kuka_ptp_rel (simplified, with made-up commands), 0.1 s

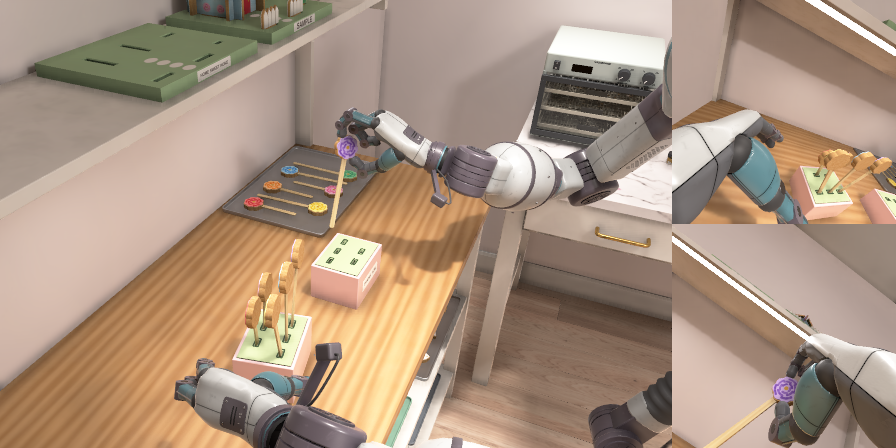R joints 32 38 -29 127 -50 -59 68, 711 -251 254, 86 -27 -43, 43 -6 90, 24, tips 24 26 133, 25 90 135, 8 52 83. L joints 51 52 -27 89 100 -47 18, 778 296 162, -2 -82 -57, -100 3 0, 119, tips 21 14 152, 30 -130 154, 6 -130 154. Torso joints 488. Base. Camera 622 886 786, 7 -85 -53, -99 -11 3

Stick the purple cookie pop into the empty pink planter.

R: PTP_REL {A1 2.58, A2 2.05, A3 -2.56, A4 0.31, A5 3.01, A6 3.17, A7 -3.63}
R: GRIP(9.5)
